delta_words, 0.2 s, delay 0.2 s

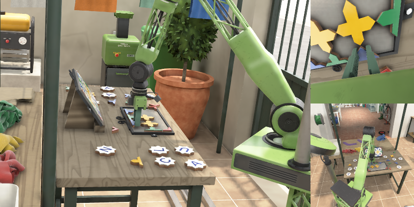R -16 690 1924, 0 100 0, 22 0 -98, 21. Base. Camera 699, 3 29 96, 100 -9 0

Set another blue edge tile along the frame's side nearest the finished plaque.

R down 5 tipaway 0 close 12
